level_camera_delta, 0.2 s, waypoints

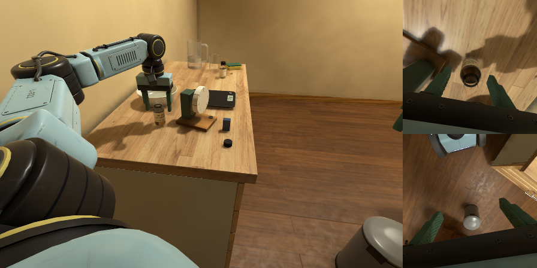R 303 134 175, 0 100 0, -59 0 81, 110. L -156 330 646, 0 100 1, -100 0 9, 70. Camera 399, 0 57 82, 100 0 0

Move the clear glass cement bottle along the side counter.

R500500500 L500511500500500500500
